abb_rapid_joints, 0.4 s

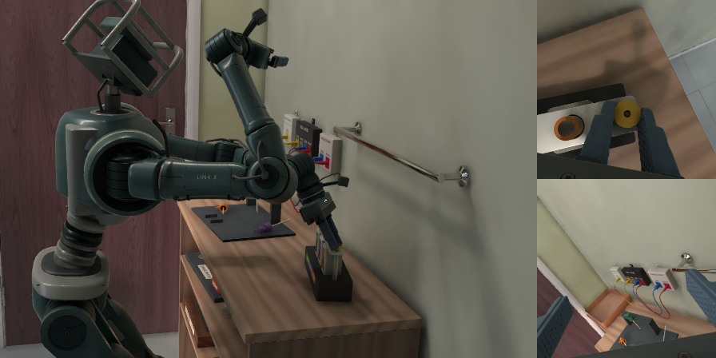R joints 92 34 -23 122 -103 77 54, 370 -65 607, 61 79 -7, 74 -60 -31, 110. L joints 78 -5 -77 67 -123 73 35, 554 -155 152, 40 -30 -87, -59 -80 0, 23. Torso joints 379. Base. Camera -46 -1569 689, 28 93 -24, 96 -27 5
T_ROB_R: MoveAbsJ [91.6,33.9,-23.1,122.4,-103.2,76.9,54.4], vmax, fine, tool0;
T_ROB_R: g_MoveTo 110.0;
T_ROB_L: MoveAbsJ [78.4,-5.3,-77.5,67.3,-122.9,72.9,35.1], vmax, fine, tool0;
T_ROB_L: g_MoveTo 23.2;
Set_torso [379.2];
Set_base [0.0,0.0,0.0];

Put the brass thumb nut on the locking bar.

T_ROB_L: MoveAbsJ [78.3,-5.2,-77.5,67.5,-122.7,72.7,34.7], vmax, fine, tool0;
T_ROB_L: g_MoveTo 36.2;
Set_base [-0.1,0.0,0.0];
